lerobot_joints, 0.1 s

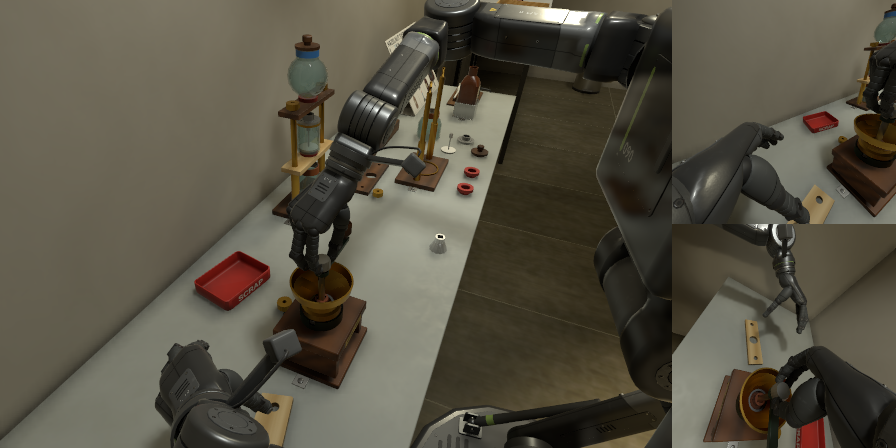R joints 92 22 -106 98 73 -39 24, 456 50 209, 0 -1 -100, 49 87 -1, 20, tips 16 29 124, 24 64 125, 6 64 125, -10 41 57, -22 41 51. L joints 24 38 -13 83 84 -62 -14, 518 253 162, -5 -56 -83, -92 34 -17, 96, tips 15 12 123, 21 -106 124, 4 -106 125, -13 -107 122, -28 -104 102. Torso joints 330. Base. Camera 310 547 650, 20 -79 -58, -96 -26 2
{"right_j1.pos": 91.7, "right_j2.pos": 21.7, "right_j3.pos": -106.1, "right_j4.pos": 97.7, "right_j5.pos": 73.3, "right_j6.pos": -39.5, "right_j7.pos": 24.2, "right_grip.pos": 20, "right_thumb_x.pos": 15.6, "right_thumb_y.pos": 29.4, "right_thumb_z.pos": 123.8, "right_index_x.pos": 23.5, "right_index_y.pos": 63.5, "right_index_z.pos": 125.2, "right_middle_x.pos": 5.6, "right_middle_y.pos": 64.4, "right_middle_z.pos": 124.7, "right_ring_x.pos": -9.7, "right_ring_y.pos": 41.0, "right_ring_z.pos": 56.8, "right_little_x.pos": -21.6, "right_little_y.pos": 41.0, "right_little_z.pos": 51.4, "left_j1.pos": 24.5, "left_j2.pos": 38.5, "left_j3.pos": -12.6, "left_j4.pos": 82.9, "left_j5.pos": 83.8, "left_j6.pos": -62.1, "left_j7.pos": -13.8, "left_grip.pos": 100, "left_thumb_x.pos": 15.0, "left_thumb_y.pos": 12.0, "left_thumb_z.pos": 123.1, "left_index_x.pos": 21.1, "left_index_y.pos": -105.6, "left_index_z.pos": 124.2, "left_middle_x.pos": 4.0, "left_middle_y.pos": -106.2, "left_middle_z.pos": 125.3, "left_ring_x.pos": -12.6, "left_ring_y.pos": -106.9, "left_ring_z.pos": 121.5, "left_little_x.pos": -28.1, "left_little_y.pos": -104.4, "left_little_z.pos": 102.2, "t1.pos": 329.7, "forward.pos": 0.0, "left.pos": 0.0, "turn_left.pos": 0.0}

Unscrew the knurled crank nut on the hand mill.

{"right_j1.pos": 89.4, "right_j2.pos": 21.4, "right_j3.pos": -102.9, "right_j4.pos": 90.6, "right_j5.pos": 95.4, "right_j6.pos": -40.4, "right_j7.pos": -11.3, "right_grip.pos": 5, "right_thumb_x.pos": 14.7, "right_thumb_y.pos": 45.3, "right_thumb_z.pos": 118.9, "right_index_x.pos": 22.1, "right_index_y.pos": 54.5, "right_index_z.pos": 123.0, "right_middle_x.pos": 5.6, "right_middle_y.pos": 57.6, "right_middle_z.pos": 122.2, "right_ring_x.pos": -9.8, "right_ring_y.pos": 41.2, "right_ring_z.pos": 56.7, "right_little_x.pos": -21.3, "right_little_y.pos": 41.2, "right_little_z.pos": 51.0, "left_j1.pos": 24.5, "left_j2.pos": 38.5, "left_j3.pos": -12.6, "left_j4.pos": 82.9, "left_j5.pos": 83.8, "left_j6.pos": -62.1, "left_j7.pos": -13.8, "left_grip.pos": 100, "left_thumb_x.pos": 15.0, "left_thumb_y.pos": 11.9, "left_thumb_z.pos": 123.1, "left_index_x.pos": 21.1, "left_index_y.pos": -105.6, "left_index_z.pos": 124.2, "left_middle_x.pos": 4.0, "left_middle_y.pos": -106.2, "left_middle_z.pos": 125.3, "left_ring_x.pos": -12.6, "left_ring_y.pos": -106.9, "left_ring_z.pos": 121.5, "left_little_x.pos": -28.2, "left_little_y.pos": -104.3, "left_little_z.pos": 102.2, "t1.pos": 329.7, "forward.pos": -0.1, "left.pos": 0.0, "turn_left.pos": 0.0}
